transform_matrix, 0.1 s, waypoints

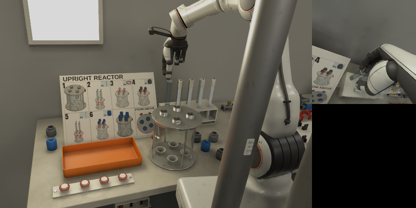R 707 128 274, -1 0 -100, 99 -12 -1, 37, tips 21 37 177, 33 96 178, 9 95 178, -14 57 94, -30 55 85. Base. Camera -405 374 642, 89 -16 -42, -15 -99 7
matrix: 0.118 0.993 -0.014 0.707 0.993 -0.118 0.001 0.128 0.000 -0.014 -1.000 0.274; gripper: 0.037; thumb: 0.021 0.037 0.177; index: 0.033 0.096 0.178; middle: 0.009 0.095 0.178; ring: -0.014 0.057 0.094; little: -0.030 0.055 0.085
base: 0.000 0.000 0.000

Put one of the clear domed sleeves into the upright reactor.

matrix: 0.085 0.996 -0.003 0.739 0.996 -0.085 -0.001 0.112 -0.001 -0.003 -1.000 0.268; middle: 0.009 0.096 0.178; ring: -0.014 0.057 0.093; little: -0.030 0.056 0.085
